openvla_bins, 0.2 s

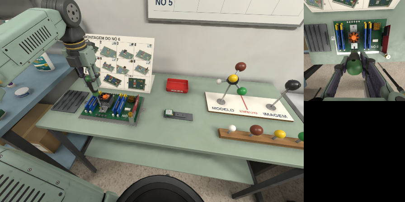R -246 -73 535, -1 70 72, 98 15 -14, 32. Base. Head 9 46. Camera 530, 0 -70 -72

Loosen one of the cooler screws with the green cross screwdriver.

129 128 128 129 68 65 49 128 128 128 128 128
